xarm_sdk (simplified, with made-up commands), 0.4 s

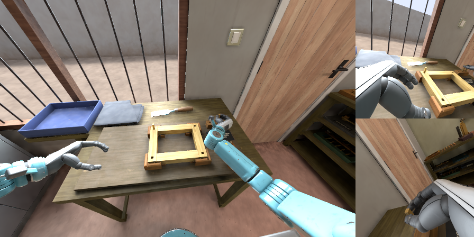R 627 -337 107, 96 -7 -28, -7 -100 0, 5, tips 16 35 124, 22 54 125, 4 56 126. L 407 230 180, -4 -82 -58, -100 5 0, 56, tips 15 -11 124, 21 -82 126, 4 -82 126. Base. Head -9 43. Camera 148 -13 576, 72 -11 -68, -15 -99 0
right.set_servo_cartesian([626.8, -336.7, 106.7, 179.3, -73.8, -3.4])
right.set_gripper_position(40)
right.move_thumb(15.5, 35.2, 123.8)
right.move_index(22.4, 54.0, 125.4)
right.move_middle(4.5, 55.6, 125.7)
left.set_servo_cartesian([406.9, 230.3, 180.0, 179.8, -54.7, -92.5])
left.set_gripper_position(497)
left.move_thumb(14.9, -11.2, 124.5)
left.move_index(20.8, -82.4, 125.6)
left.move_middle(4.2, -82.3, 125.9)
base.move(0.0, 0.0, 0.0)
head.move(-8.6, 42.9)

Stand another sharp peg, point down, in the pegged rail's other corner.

right.set_servo_cartesian([617.9, -317.3, 151.1, 179.0, -74.2, 1.5])
right.set_gripper_position(0)
right.move_thumb(17.8, 57.1, 114.8)
right.move_index(20.2, 40.1, 119.4)
right.move_middle(4.7, 47.6, 122.1)
left.move_thumb(14.7, -11.3, 124.5)
left.move_index(20.8, -82.6, 125.6)
left.move_middle(3.7, -82.9, 125.8)
base.move(0.1, -0.1, 0.0)
